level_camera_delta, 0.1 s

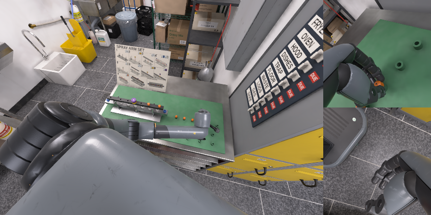R 272 917 -272, -40 62 -67, 31 78 54, 32, tips 17 23 124, 26 71 125, 6 71 124, -15 71 121. L 262 699 340, -1 100 0, -51 0 -86, 6, tips 17 -36 123, 24 -58 125, 6 -58 124, -13 -40 61. Base. Head 31 57. Camera 1618, 0 84 54, 100 0 0

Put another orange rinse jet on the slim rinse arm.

R500500500500500500499t500500500i500500499m500499500r500500500 L500493501500500500494t502485494i499510496m500508496r500500498 B500500500
